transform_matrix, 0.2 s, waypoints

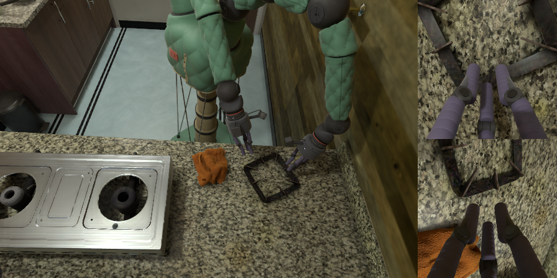R 237 550 1031, 0 58 -82, -23 79 56, 21. L 118 687 976, 40 -9 -91, -23 -97 0, 21. Camera 664 828 1817, -36 -43 -83, -79 61 3
right matrix: -0.973 -0.231 -0.001 0.237 -0.189 0.793 0.579 0.550 -0.133 0.563 -0.816 1.031; gripper: 0.021
left matrix: 0.890 -0.225 0.397 0.118 -0.207 -0.974 -0.088 0.687 0.406 -0.004 -0.914 0.976; gripper: 0.021

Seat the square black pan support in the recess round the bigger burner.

right matrix: -0.945 -0.324 -0.043 0.238 -0.292 0.779 0.556 0.553 -0.146 0.538 -0.830 1.023
left matrix: 0.883 -0.225 0.412 0.099 -0.203 -0.974 -0.098 0.684 0.424 0.002 -0.906 0.949; gripper: 0.022
